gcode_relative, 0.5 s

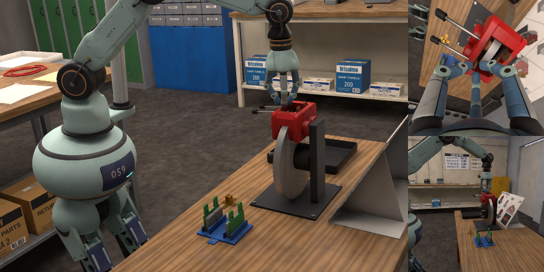R 550 226 317, 0 0 -100, 100 1 0, 15, tips 0 -16 147, 14 8 146, -13 8 147. Base. Camera 1156 -986 749, -56 75 -36, 82 56 -10

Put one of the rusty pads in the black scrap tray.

G91 G1 X-0.1 Y0.3 Z-11.0 A0.0 B0.0 C0.0 S14.1
M100 (thumb) 0.0 2.3 -0.1
M100 (index) -2.1 -1.1 -0.1
M100 (middle) 2.1 -1.1 -0.1
